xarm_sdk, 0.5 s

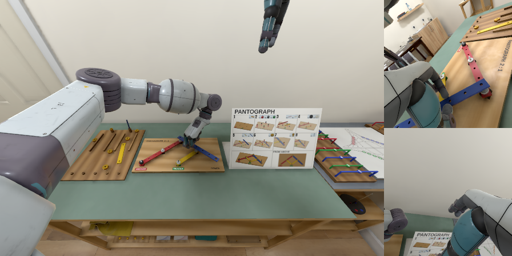R 689 -14 528, 0 0 -100, 99 -11 0, 119, tips 21 -14 152, 30 130 154, 6 130 155. L 661 198 53, -4 2 -100, 96 -27 -4, 7, tips 24 -39 133, 26 -75 136, 9 -56 79. Base. Camera 210 30 570, 72 27 -63, 35 -94 0
right.set_servo_cartesian([689.0, -13.6, 528.1, -180.0, 0.2, 83.6])
right.set_gripper_position(850)
right.move_thumb(21.3, -13.6, 151.9)
right.move_index(29.9, 129.6, 153.6)
right.move_middle(5.8, 130.3, 154.5)
left.set_servo_cartesian([661.3, 197.6, 52.9, -177.7, -0.4, 74.1])
left.set_gripper_position(47)
left.move_thumb(24.2, -38.7, 133.5)
left.move_index(26.4, -75.2, 135.9)
left.move_middle(8.5, -56.1, 78.5)
base.move(0.0, 0.0, 0.0)

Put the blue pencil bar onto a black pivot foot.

right.set_servo_cartesian([689.2, -13.8, 527.9, -180.0, 0.1, 83.8])
right.move_thumb(21.2, -13.5, 151.9)
right.move_index(30.0, 129.5, 153.6)
right.move_middle(5.7, 130.2, 154.5)
left.set_servo_cartesian([661.4, 197.5, 47.3, -177.8, -0.4, 74.1])
left.set_gripper_position(0)
left.move_thumb(24.5, -46.1, 130.3)
left.move_index(27.8, -68.1, 132.7)
left.move_middle(8.5, -55.7, 79.2)
base.move(0.1, -0.1, 0.0)
